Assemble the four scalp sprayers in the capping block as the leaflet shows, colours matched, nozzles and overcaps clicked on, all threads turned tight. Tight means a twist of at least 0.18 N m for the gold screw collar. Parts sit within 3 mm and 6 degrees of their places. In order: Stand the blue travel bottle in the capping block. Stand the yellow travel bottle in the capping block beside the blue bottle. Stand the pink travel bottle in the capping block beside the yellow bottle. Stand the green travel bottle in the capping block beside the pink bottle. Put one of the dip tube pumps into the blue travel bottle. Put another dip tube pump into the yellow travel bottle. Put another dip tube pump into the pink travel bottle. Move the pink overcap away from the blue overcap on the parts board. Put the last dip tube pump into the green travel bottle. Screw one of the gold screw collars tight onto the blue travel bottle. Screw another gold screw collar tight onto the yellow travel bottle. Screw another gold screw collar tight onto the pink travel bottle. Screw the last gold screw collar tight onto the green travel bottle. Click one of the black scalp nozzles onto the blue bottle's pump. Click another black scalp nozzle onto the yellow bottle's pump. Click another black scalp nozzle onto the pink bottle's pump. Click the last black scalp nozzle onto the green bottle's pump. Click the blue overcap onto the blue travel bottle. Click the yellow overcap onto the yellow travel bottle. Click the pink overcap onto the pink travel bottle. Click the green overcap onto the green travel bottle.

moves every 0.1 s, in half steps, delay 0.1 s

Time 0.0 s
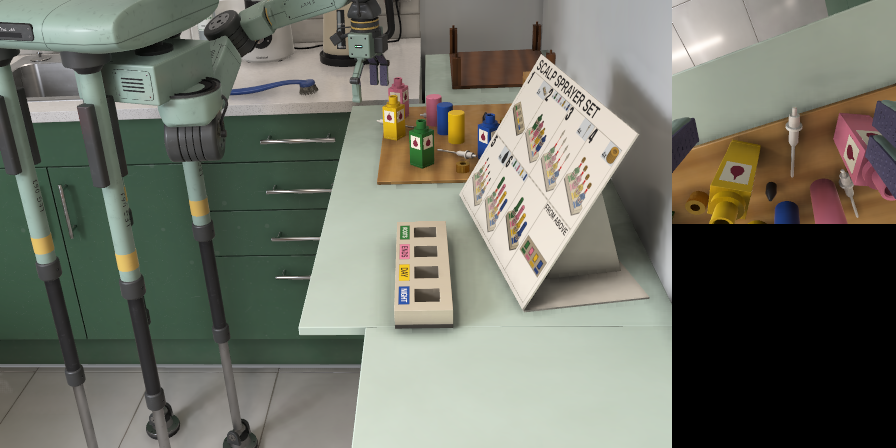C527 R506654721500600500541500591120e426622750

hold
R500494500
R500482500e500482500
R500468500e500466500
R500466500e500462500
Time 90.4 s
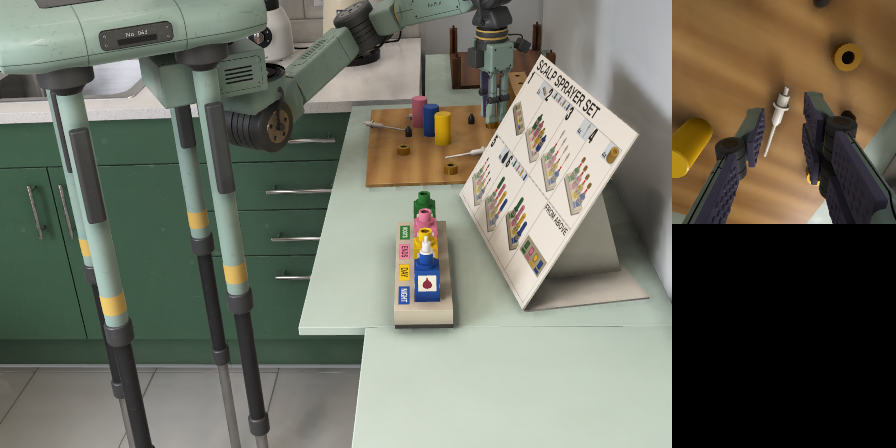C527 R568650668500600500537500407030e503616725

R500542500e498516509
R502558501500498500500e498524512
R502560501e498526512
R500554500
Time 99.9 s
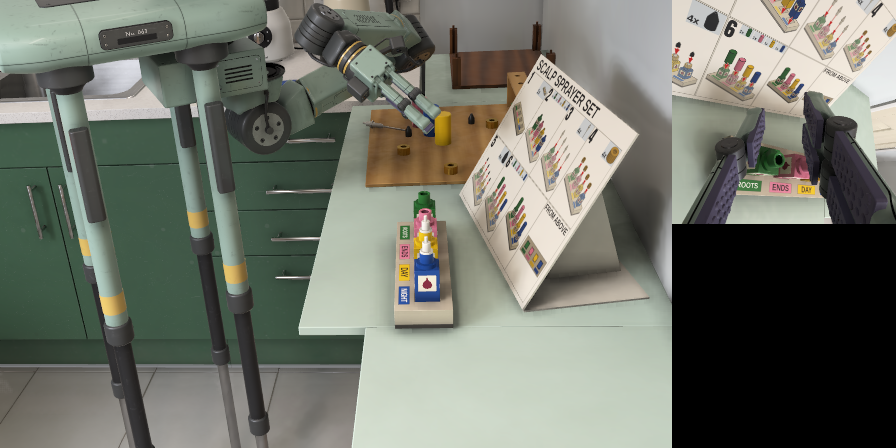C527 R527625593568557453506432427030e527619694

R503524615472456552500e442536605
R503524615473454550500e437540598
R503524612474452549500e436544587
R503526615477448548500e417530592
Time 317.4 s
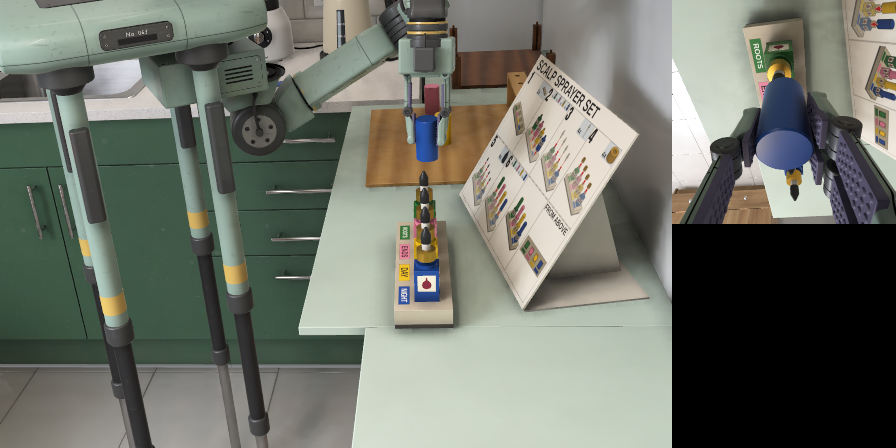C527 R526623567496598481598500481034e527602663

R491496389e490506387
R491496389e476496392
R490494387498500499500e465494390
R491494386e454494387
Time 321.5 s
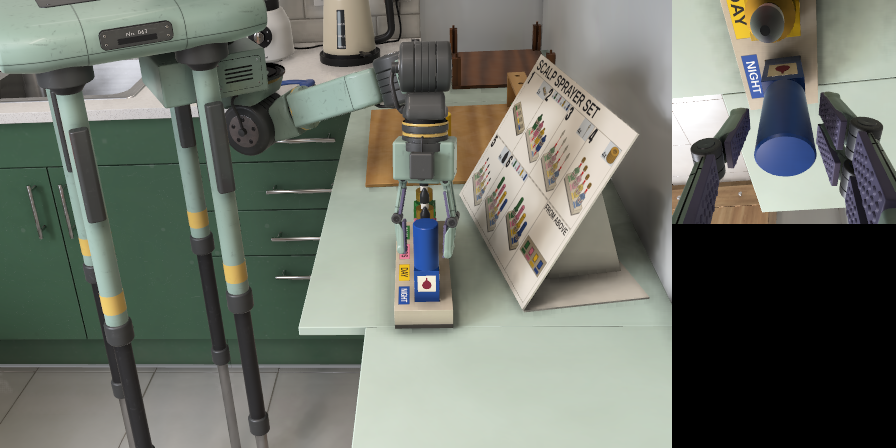C527 R521645518496598481598500480054e521614616

hold
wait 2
R500472500e490482497
R500444503e481468492
R501420511e477460494
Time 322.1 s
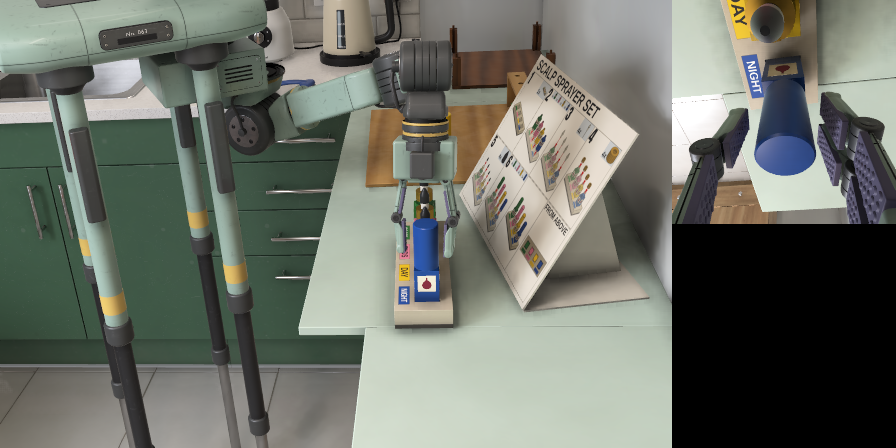C527 R521642518496598480598500480055e519611615

R501418524e480460502
R507426549e498460529
R510444574503500500500
R517472595
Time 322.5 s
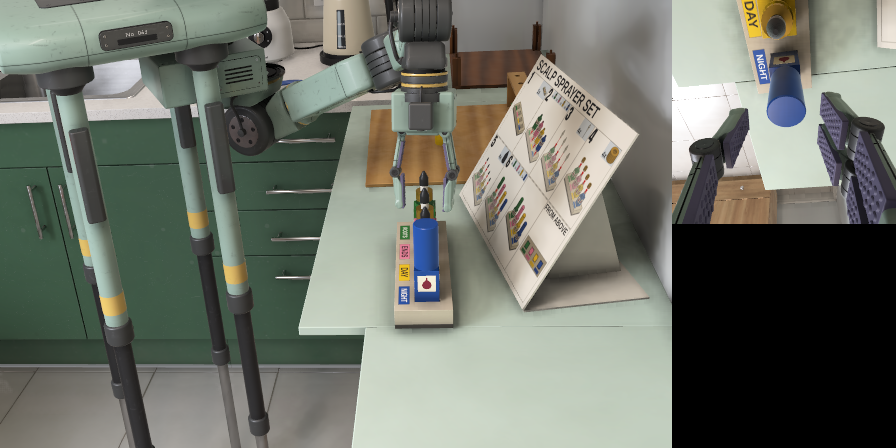C527 R522626525496598481598500480055e518603621

R516498605504498501500
R518514609506498499500e539504602
R515520609507500501500e532506602
R514520611e527510601
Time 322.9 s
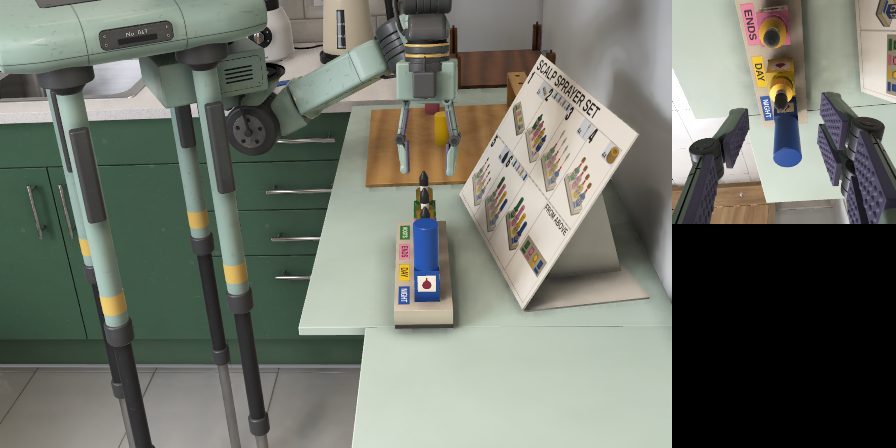C527 R525625547498599483598499481054e526603642

R516522612504500501500e523514603
R516522612504500501500e516516602
R516520609506500502500e508518596
R517520608e502520594
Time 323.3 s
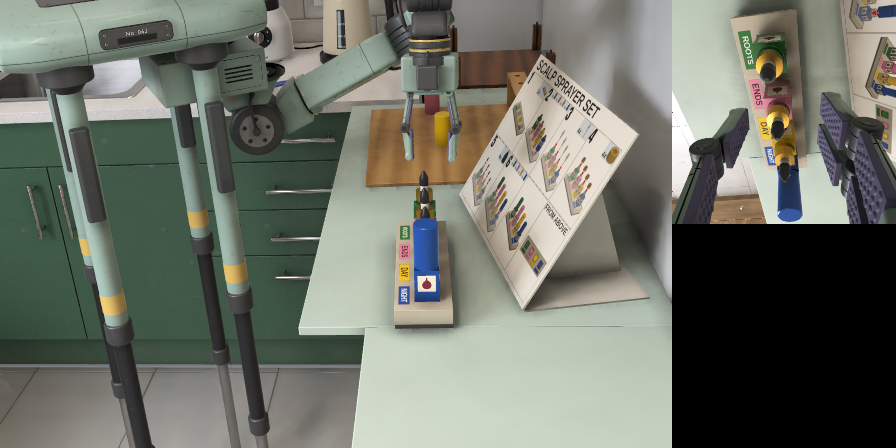C527 R528629567498599485598499481055e529606659

R517520610506498499500
R516520612506498499500
R514520611506500499500
R516522609506500502500e481524592
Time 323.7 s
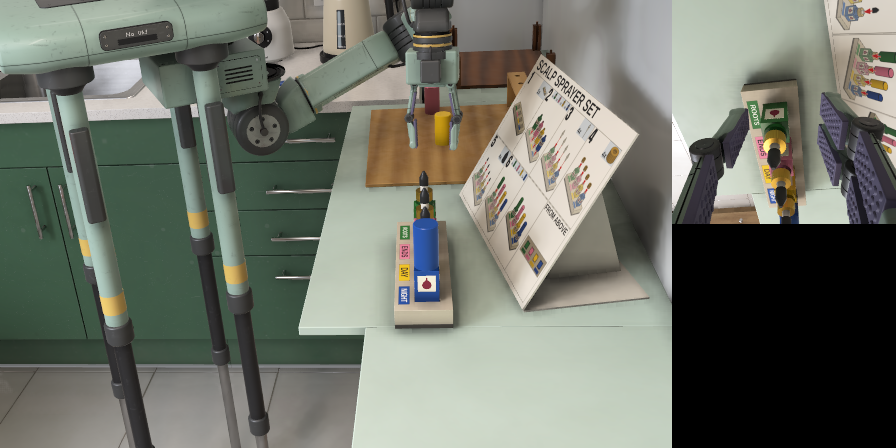C527 R531633590498599488598499482055e529611679

R517522608506500502500e463502598
R517520610506500499500e455502599
R514520611506500499500e446500597
R516520609e442502589
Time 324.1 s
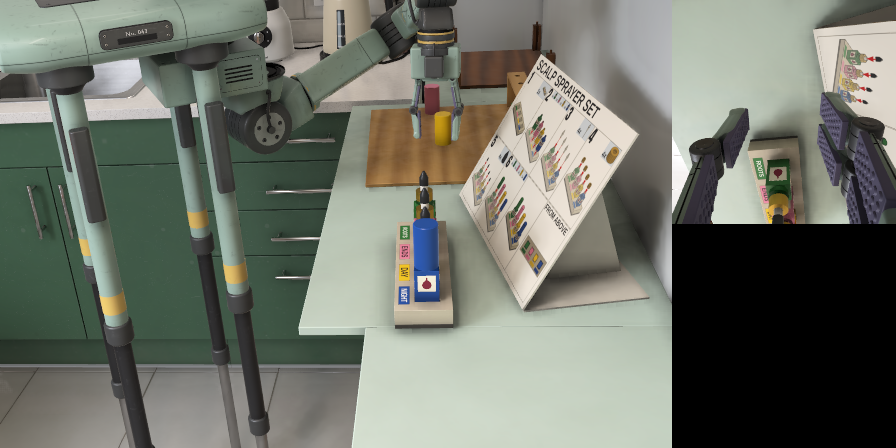C527 R535638616499600491598500482055e519614705

R515518606504500501500e433494585
R516520609506498499500e429496579
R516520609506498499500e433506572
R517518610506500499500e425498566
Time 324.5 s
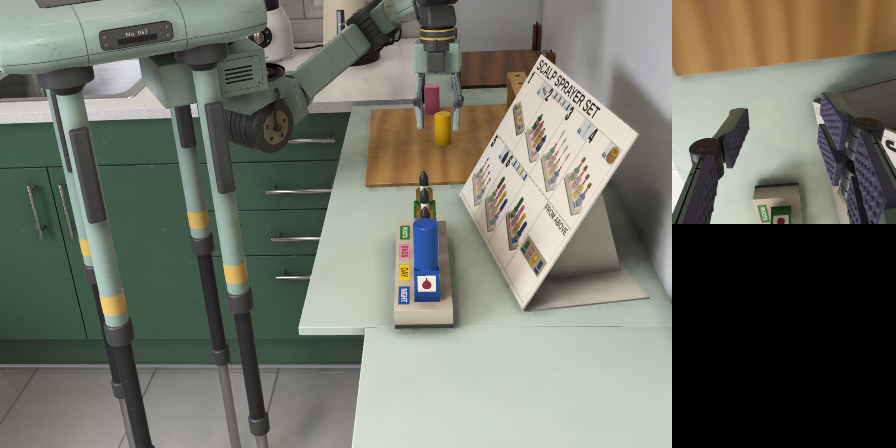C527 R538642638499600494598500483055e505614722

R515518606e430504557
R516518609506500499500e425500553
R517520608e428500545
R517520610506498499500e435508540
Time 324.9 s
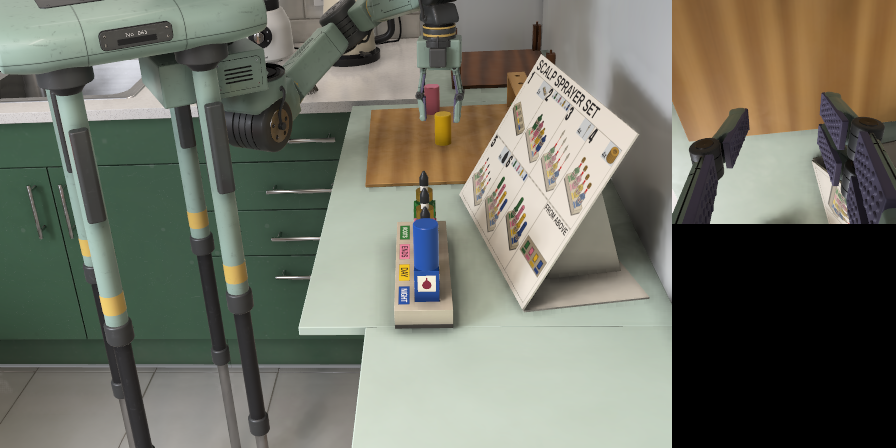C527 R541646661499600496598500482055e489614733

R515518606e438506533
R515518606506498499500e435496527
R514516595e448498520
R508510557
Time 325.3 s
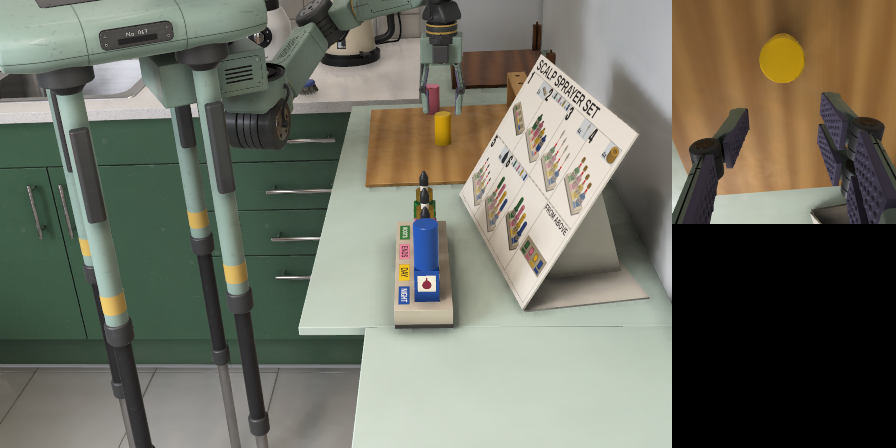C527 R544650683499600499599501483055e477615739

hold
hold
hold
hold
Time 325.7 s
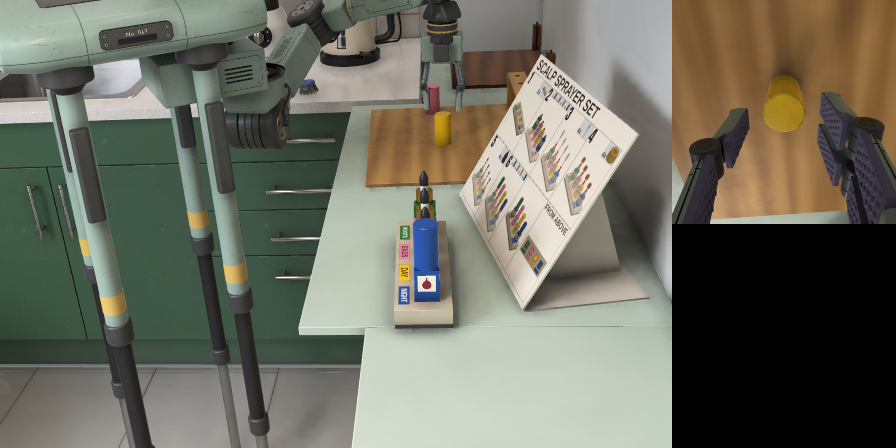C527 R545650688499600499599500483055e476616740

R500522500
R500542500
R500550500
R498544499e495516506
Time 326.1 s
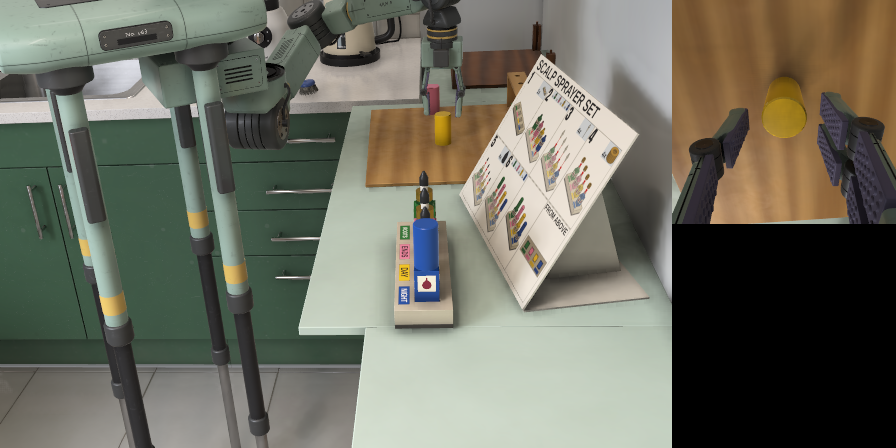C527 R545656688500600500599500484055e476620741

R498536499
R500526500
R500514500
hold
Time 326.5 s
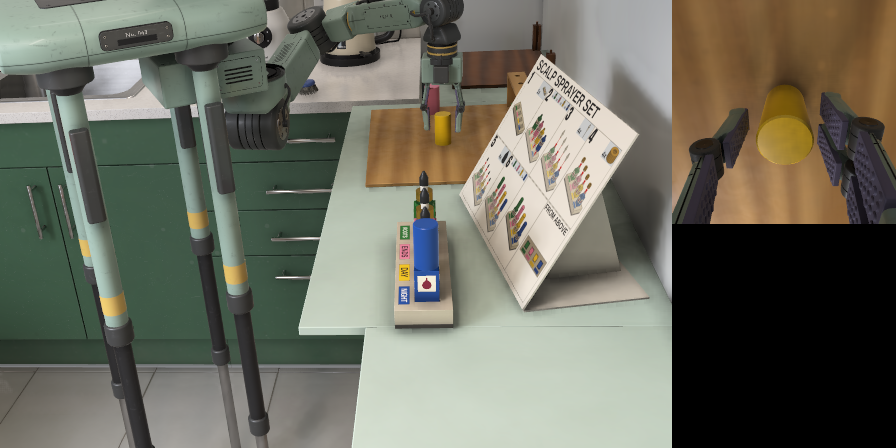C527 R545663688499600500599500484055e475622742

hold
R500500500501500498460
R500500500501500498460
R500500500500500500460
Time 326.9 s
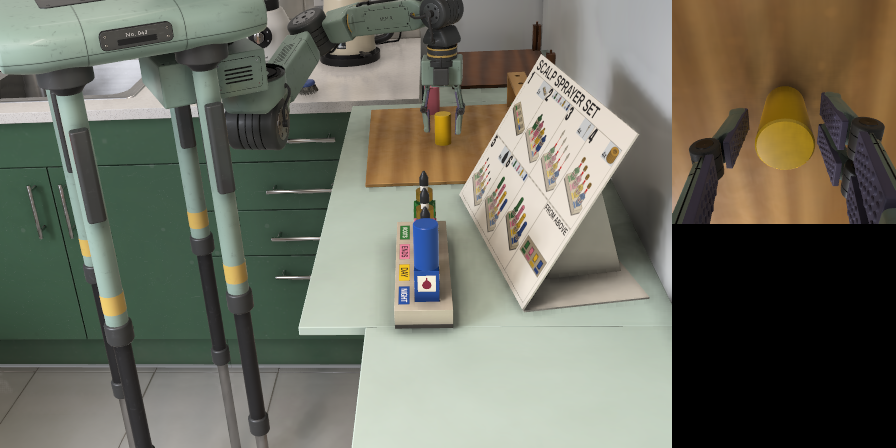C527 R545663688500600500599500483051e475622742

R500500500500500500460
R500500500500500500461
hold
hold
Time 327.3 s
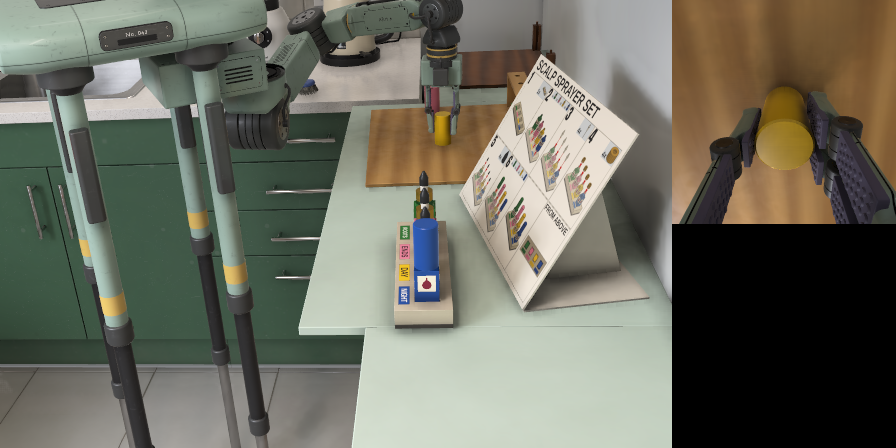C527 R545663688500600500599500483035e475622742

hold
hold
hold
R501472498
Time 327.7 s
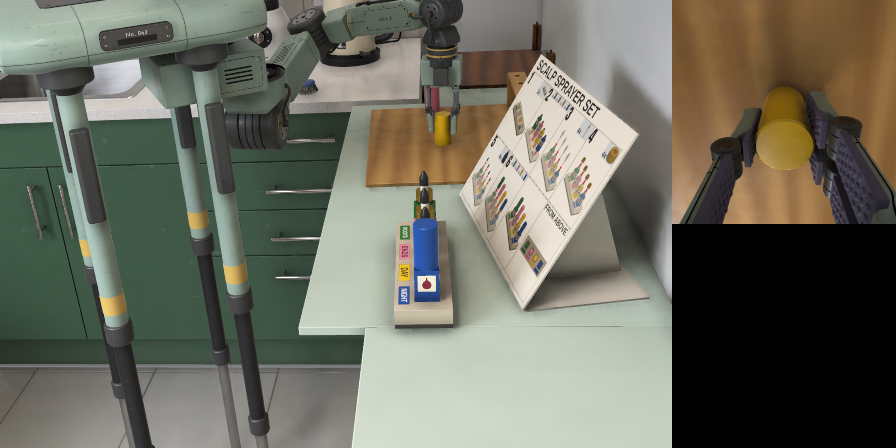C527 R545663688500600500599500484034e475622742

R500446490
R496430466e516456480
R492434440e527450473
R486448415e536452467
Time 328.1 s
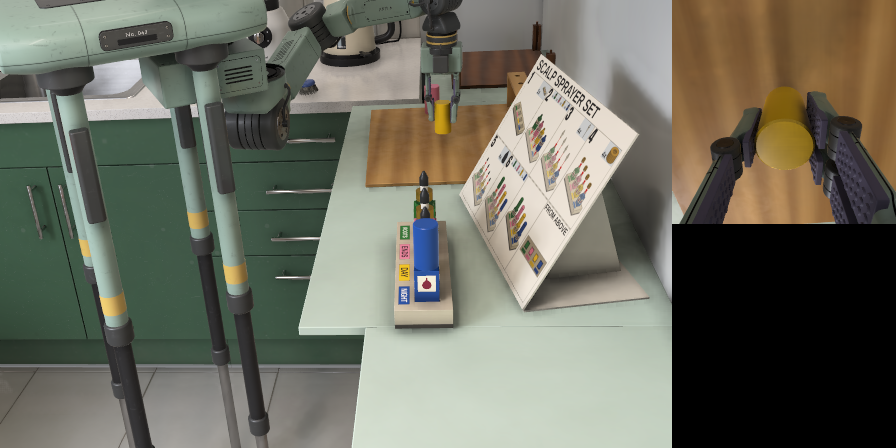C527 R545652684500600500599500484034e478614738

R484464398e544456461
R483474392e548458456
R484474391e548458452
R483474392e553466450
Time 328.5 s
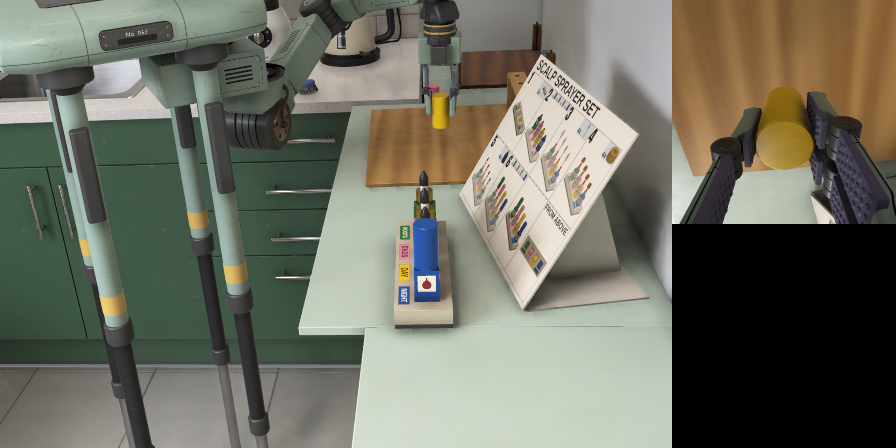C527 R541644663500600501599500483034e488605729

R484476391e569486445
R484476391e574492439
R484476391e578500434
R483474392e566490427
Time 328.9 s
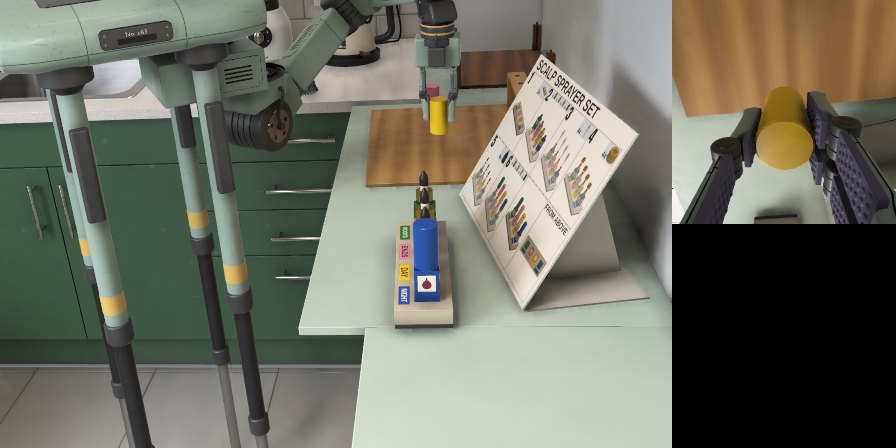C527 R538639640500600501599500484034e503602716

R485474394e563492420
R485474394e561492413
R484474391e562500406
R483476390e555500398
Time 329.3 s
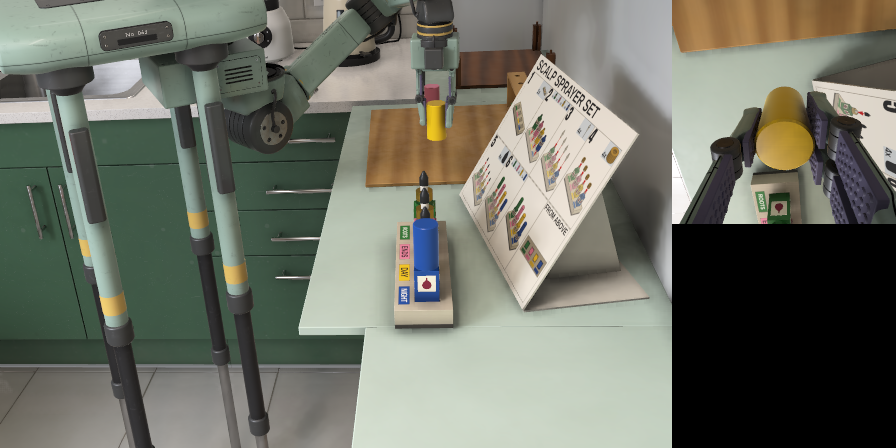C527 R535634617500600501599500484034e516600698

R483476390e540488399
R485474394e532490398
R484474391e530498391
R483476392e516494393
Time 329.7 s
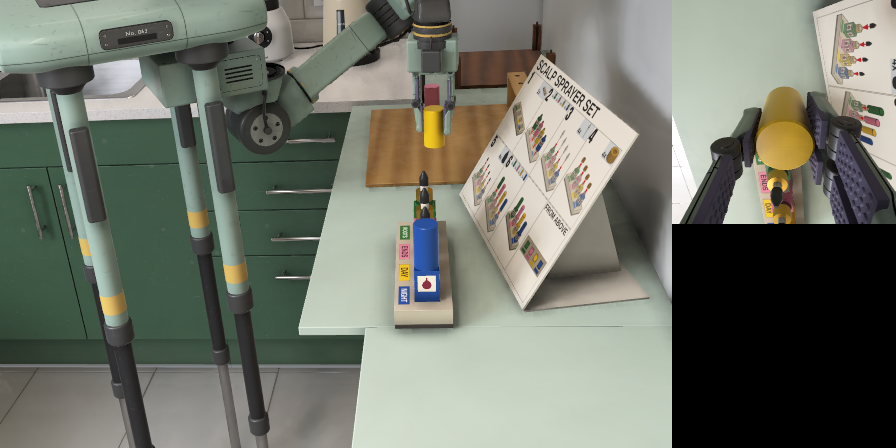C527 R531628594500600501599500484034e524599675

R483476392e502484394
R483474392e491480396
R484474391e484482391
R484476391e479486391
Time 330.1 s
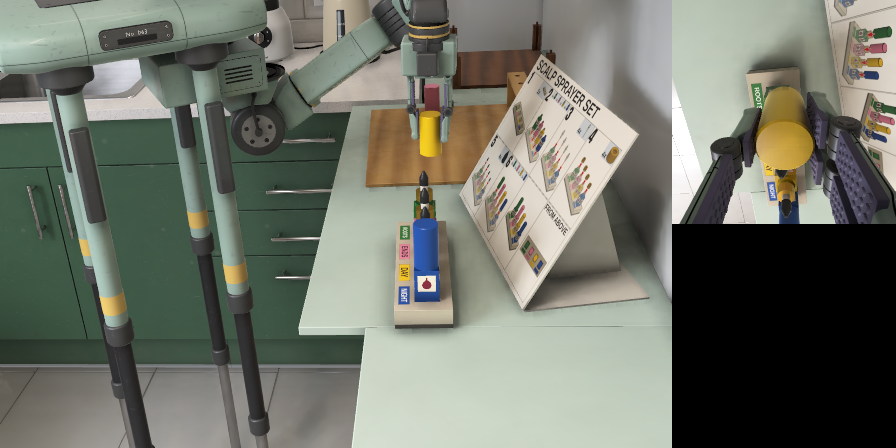C527 R528623572499600501599501484034e523595651

R485476394e472492391
R485474394e465496386
R486478392e457502384
R487504403e463512402
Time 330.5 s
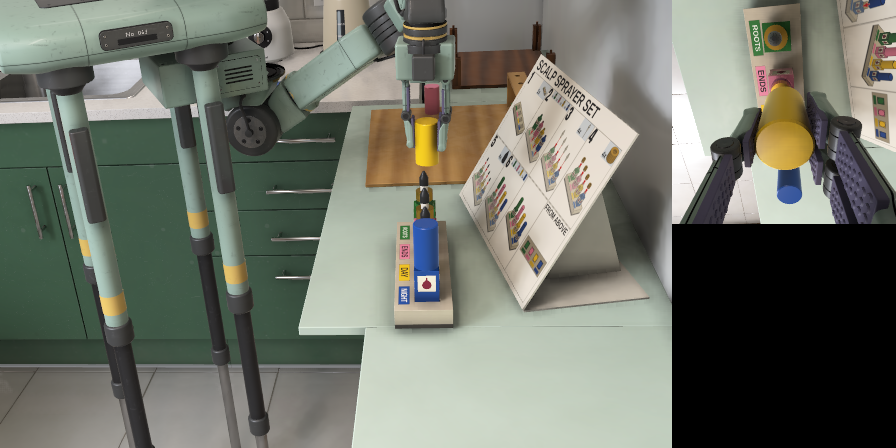C527 R524617549499600501599501484034e515595627

R490532423e478522431
R496550456e500524472
R499552482e514520501
R502534497
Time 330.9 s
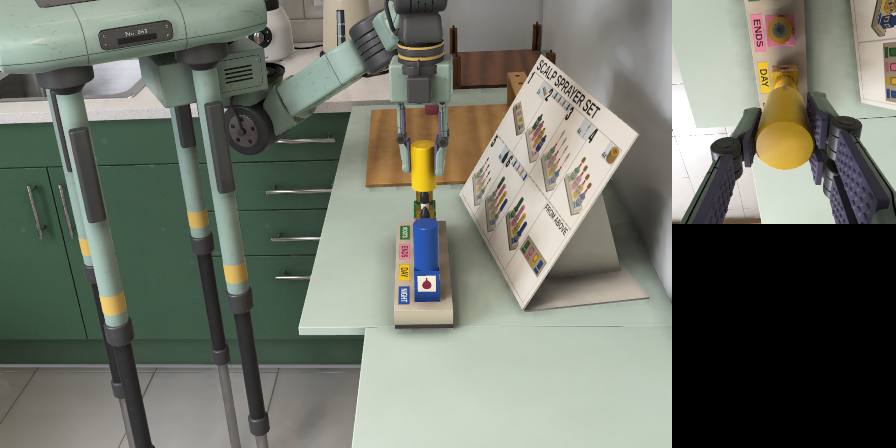C527 R522624535500600501599500484034e513599618

hold
R502500501
hold
hold
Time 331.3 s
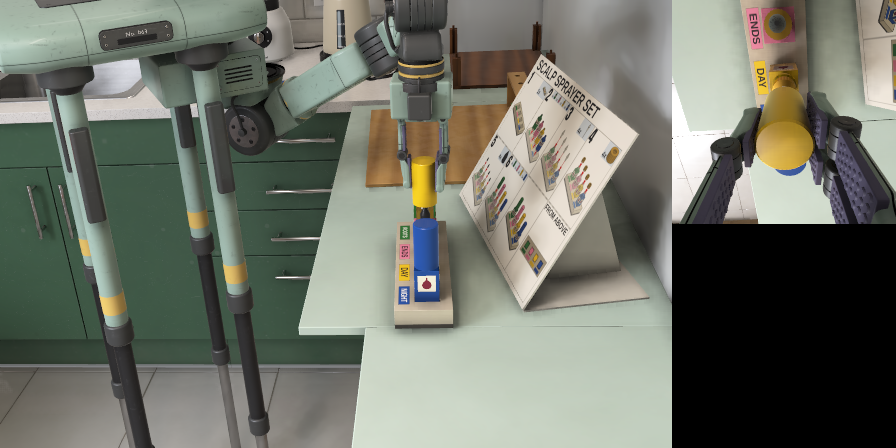C527 R522627535500600500599500484034e514600619

hold
R500516500
R500532500
R500544500
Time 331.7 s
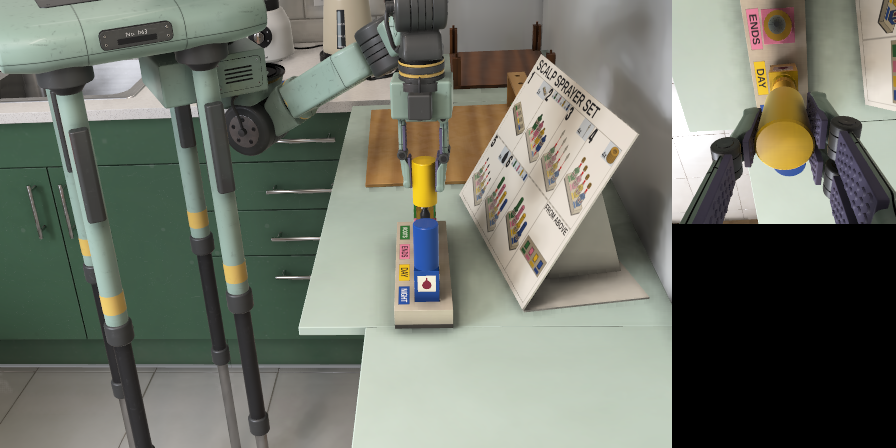C527 R522629535500600500599500484034e516601620

R500546500
R500548500
R500546500e514514511
R500542500e511512509
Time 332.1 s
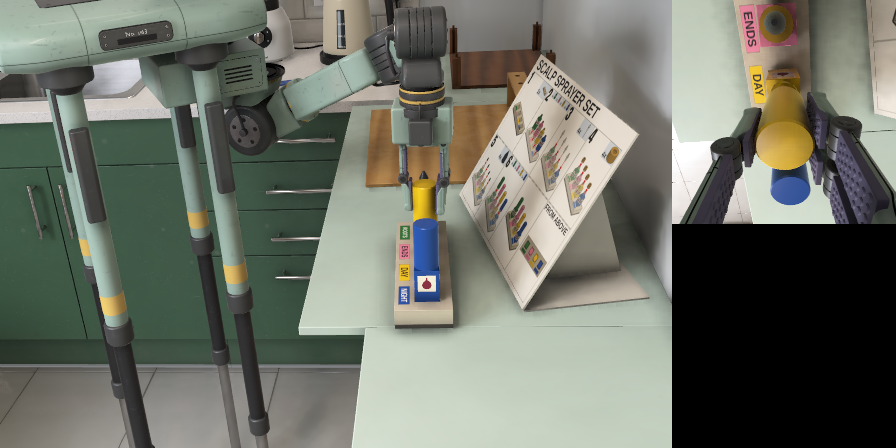C527 R522639535500600500599500484034e519605622

R500532500e509510507
R500524500
R500518500
R501516498
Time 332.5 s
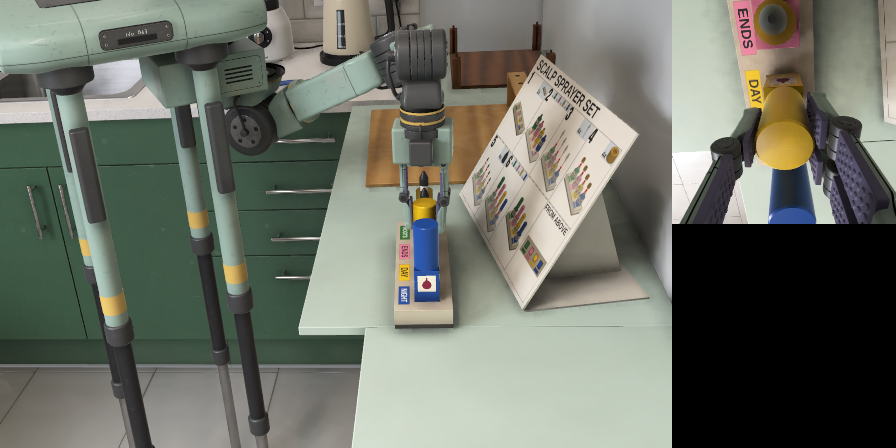C527 R522644535500600500599500484034e521606623

hold
R501506498
R500494500
R500484500
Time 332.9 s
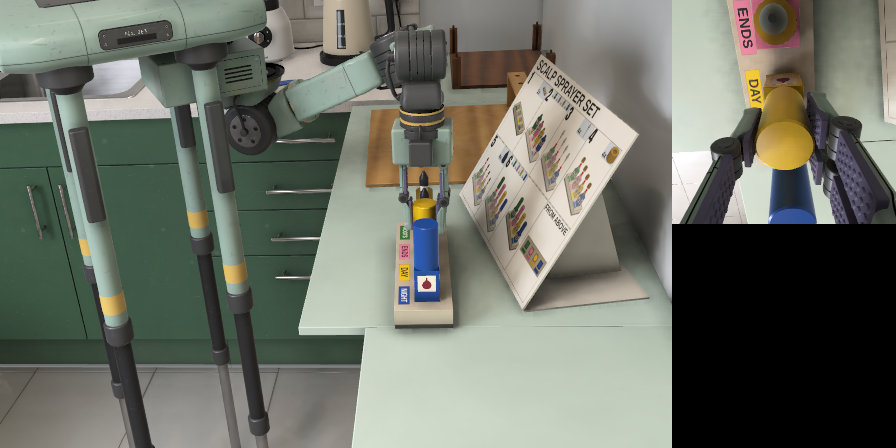C527 R522644535500600500599500484034e521606622

R500476500
R500482500
hold
hold
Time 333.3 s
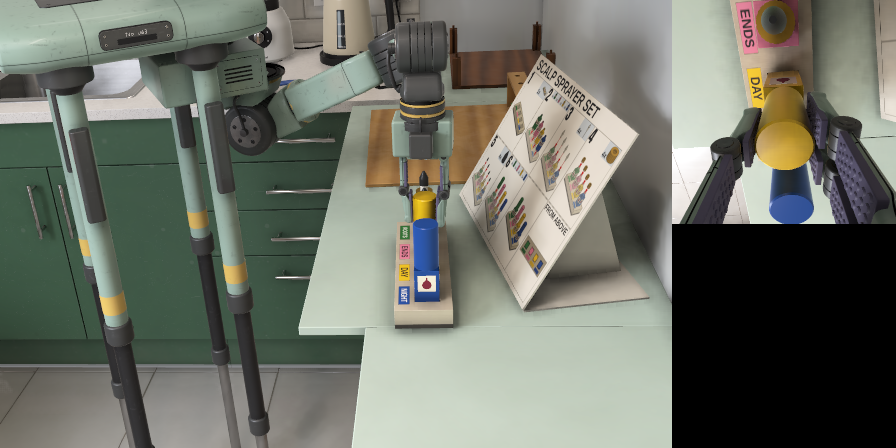C527 R522641535500600500599500483034e520605622

R500508500
R500518500
R500522500
R500520500500500500520
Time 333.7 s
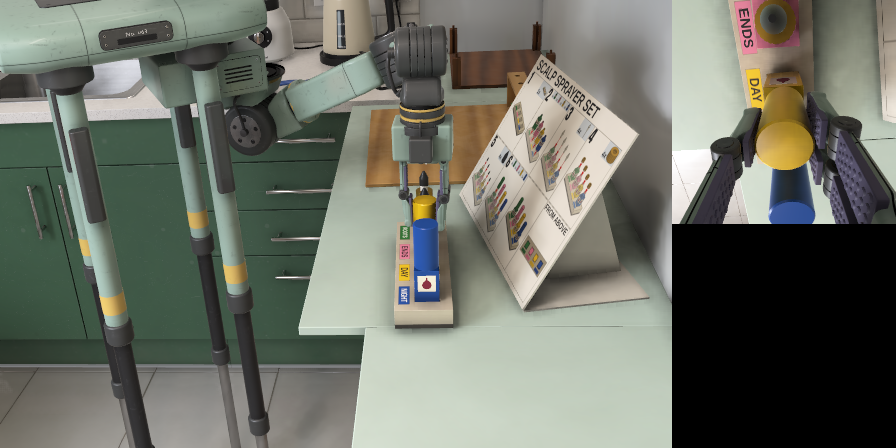C527 R522644535500600500599500484034e521607622

R500512500
hold
hold
hold
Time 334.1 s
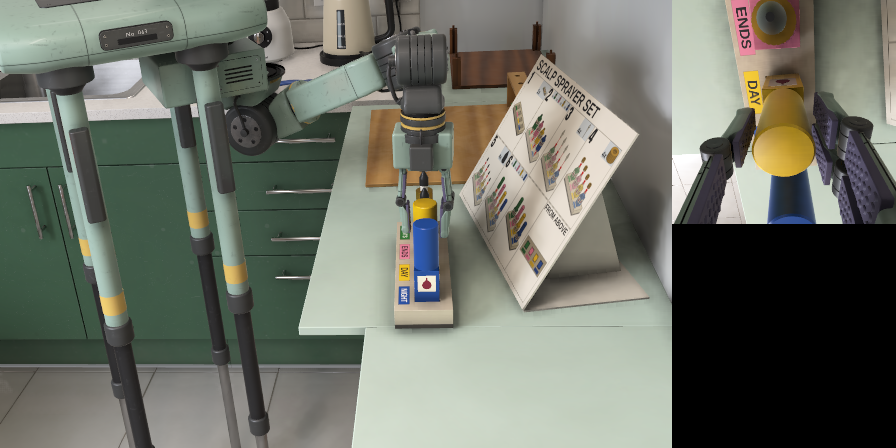C527 R522646535500600500599500484053e521608622

hold
hold
hold
R500472500e489482501
R501444506e481470498
